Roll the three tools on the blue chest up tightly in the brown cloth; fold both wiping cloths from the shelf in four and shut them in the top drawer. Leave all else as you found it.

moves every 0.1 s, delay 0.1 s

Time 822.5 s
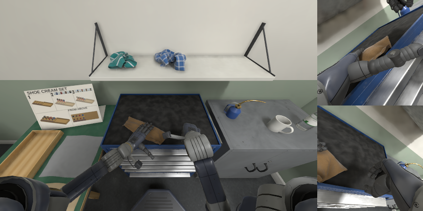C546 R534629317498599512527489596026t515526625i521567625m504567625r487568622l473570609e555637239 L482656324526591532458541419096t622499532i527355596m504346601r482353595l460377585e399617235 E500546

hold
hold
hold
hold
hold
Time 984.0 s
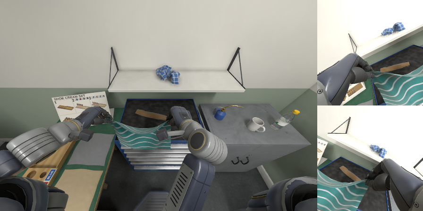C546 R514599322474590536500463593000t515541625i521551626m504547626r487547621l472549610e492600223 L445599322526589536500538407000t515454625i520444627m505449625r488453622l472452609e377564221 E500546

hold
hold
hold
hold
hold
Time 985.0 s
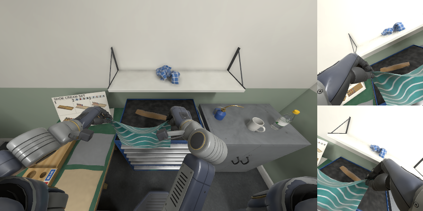C546 R514599322474590536500463593000t515541625i521551626m504547626r487547621l472549610e492600223 L445599322526589536500538407000t515454625i520444627m505449625r488453622l472452609e377564221 E500546

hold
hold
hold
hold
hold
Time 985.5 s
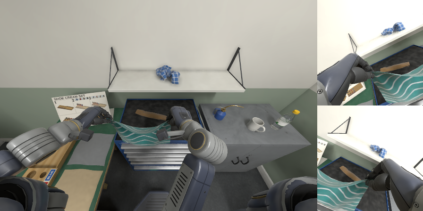C546 R514599322474590536500463593000t515541625i521551626m504547626r487547621l472549610e492600223 L445599322526589536500538407000t515454625i520444627m505449625r488453622l472452609e377564221 E500546

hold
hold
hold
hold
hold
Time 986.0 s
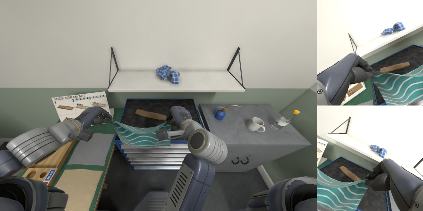C546 R514599322474590536500463593000t515541625i521551626m504547626r487547621l472549610e492600223 L445599322526589536500538407000t515454625i520444627m505449625r488453622l472452609e377564221 E500546

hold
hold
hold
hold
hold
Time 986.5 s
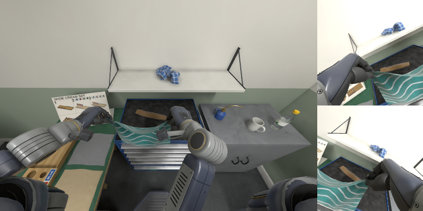C546 R514599322474590536500463593000t515541625i521551626m504547626r487547621l472549610e492600223 L445599322526589536500538407000t515454625i520444627m505449625r488453622l472452609e377564221 E500546

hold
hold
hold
Re503505501
Re510518505
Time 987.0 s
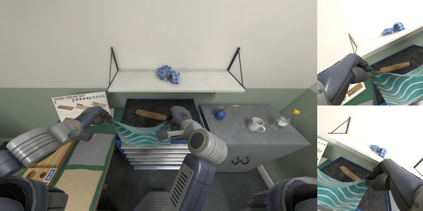C546 R514599322474590536500463593000t515541625i521551626m504547626r487547621l472549610e493601223 L445599322526589536500538407000t515454625i520444627m505449625r488453622l472452609e377564221 E500546

Re517528509
Re520530511
R502499499e521528513
Re522526513
Re522524514
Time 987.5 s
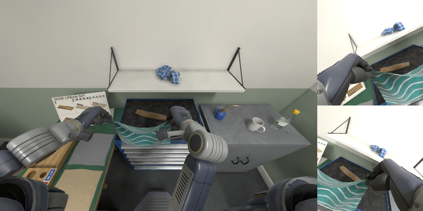C546 R514599322474590536500463593000t515541625i521551626m504547626r487547621l472549610e504616230 L445599321526589536500538407000t515454625i520444627m505449625r488453622l472452609e377565221 E500546

Re523522514
Re522519514
R502502499 L501501499
R502505499e513509499 L501505499
R501510499500500499500e520512494 L501510499500500501500
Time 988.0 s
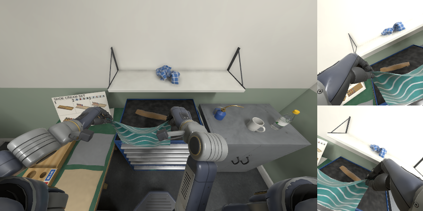C546 R514600322474590536500463593000t515541625i521551626m504547626r487547621l472549610e514625234 L445600322526589536500538407000t515454625i520444627m505449625r488453622l472452609e377566221 E500546

R502516499e527515490 L501515499500499502500
R502521499500501499500e535516488 L501519501500499502500
R503524500500501498500 L501522502500499503500
R503524502500501498500 L501524503
R502524503500501498500 L502524505500499502500
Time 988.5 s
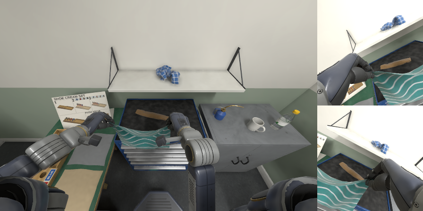C546 R514612323477591536500463593000t515541625i521551626m504547626r487547621l472549610e535633229 L444611323522590537500538407000t515454625i520444627m505449625r488453622l472452609e379579223 E500546

R501524505 L501523507
R501523508e516500490 L501521510500500501500
R501521511e505499492 L501519513
R501519514501500499500 L501517516
R501515518 L501514519
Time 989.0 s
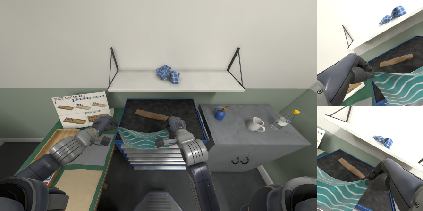C546 R514625329479591537500463593000t515541625i521551626m504547626r487547621l472549610e544634226 L444623330521591536500537407000t515454625i520444627m505449625r488453622l472452609e382591228 E500546

R501512521501500500500 L501510521501500500500
R502510522 L502508522502500500500
R502509522502500500500 L502507522e502508520
R502508522 L502507522502500501500e501506521
R501508521 L501507522e503508519
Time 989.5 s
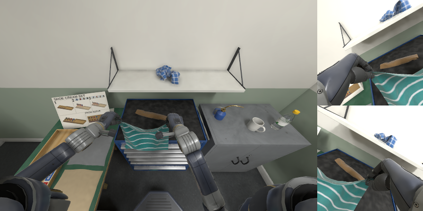C546 R514631341479590538500461592000t515541625i521551626m504547626r487547621l472549610e561637241 L445629343521590538499539408000t515454625i520444627m505449625r488453622l472452609e382596239 E500546

R501508522501500500500 L500508522e504509518
R501509522 L500509521501500500500e504508518
R501509521501500500500 L501509521e505507518
R501509521 L501510521e505506518
R501510522501500501500 L501510521501500500500e506506518
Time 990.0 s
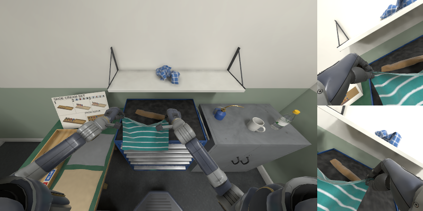C546 R514636354480590539500460592000t515541625i521551626m504547626r487547621l472549610e573633255 L444635356521590539499540408000t515454625i520444627m505449625r488453622l472452609e385600249 E500546

R501511522 L501510521e506506518
R501511521501500500500 L501510521501499500500e506505518
R501510520 L501511520
R501509518501500500500 L501509518501500500500
R501508516 L501507516
